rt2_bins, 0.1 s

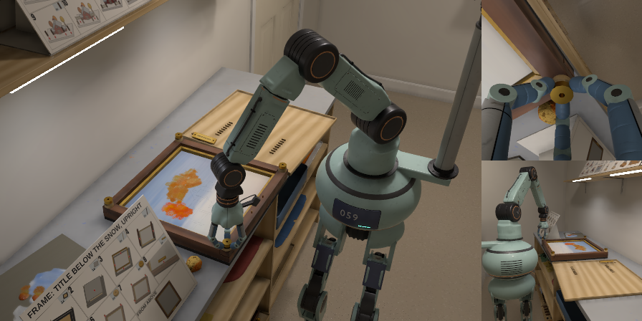R 374 -298 76, 1 -1 -100, 91 41 1, 21, tips 0 -18 146, 16 9 146, -16 11 146. Base. Camera 1312 150 1110, -74 -32 -59, -41 91 1

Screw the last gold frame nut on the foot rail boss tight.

0 128 128 128 129 128 84 245 128 128 128 128 128 128 127 127 128 128 128 128
